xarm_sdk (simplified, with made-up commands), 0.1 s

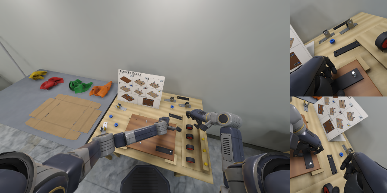R 410 -308 160, 0 1 -100, 91 42 0, 27, tips 16 18 107, 16 76 107, 6 44 74, -10 40 66, -22 39 59. L 436 -173 24, -5 -20 -98, -96 26 -1, 27, tips 16 -18 106, 16 -76 108, 6 -44 74, -10 -40 65, -21 -38 58. Base. Head 0 49. Camera 111 -2 758, 66 0 -75, 0 -100 0
right.set_servo_cartesian([409.7, -308.0, 160.2, 179.9, -0.4, 115.2])
right.set_gripper_position(240)
right.move_thumb(16.0, 17.6, 107.0)
right.move_index(16.3, 75.8, 107.3)
right.move_middle(6.2, 43.7, 74.0)
right.move_ring(-9.6, 40.2, 66.0)
right.move_little(-21.6, 39.4, 59.4)
left.set_servo_cartesian([435.7, -172.6, 24.4, -179.5, -11.9, -105.4])
left.set_gripper_position(237)
left.move_thumb(15.8, -17.9, 106.2)
left.move_index(16.2, -75.7, 107.6)
left.move_middle(6.1, -43.6, 73.7)
left.move_ring(-9.6, -40.0, 65.0)
left.move_little(-21.0, -38.3, 57.8)
base.move(0.0, 0.0, 0.0)
head.move(0.1, 48.7)

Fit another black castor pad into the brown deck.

right.set_servo_cartesian([409.8, -307.8, 160.2, 179.9, -0.4, 115.2])
right.set_gripper_position(242)
right.move_thumb(16.0, 17.7, 107.0)
right.move_index(16.3, 75.7, 107.3)
right.move_middle(6.2, 43.9, 74.1)
right.move_ring(-9.7, 40.2, 65.7)
right.move_little(-21.2, 39.4, 58.8)
left.set_servo_cartesian([434.6, -167.5, 54.6, -179.6, -11.8, -105.9])
left.set_gripper_position(239)
left.move_thumb(15.7, -17.6, 106.1)
left.move_index(16.0, -75.7, 107.5)
left.move_middle(6.1, -43.7, 73.9)
left.move_ring(-9.6, -40.2, 66.4)
left.move_little(-21.0, -38.3, 58.8)
base.move(-0.2, 0.0, 0.0)
head.move(0.0, 48.6)
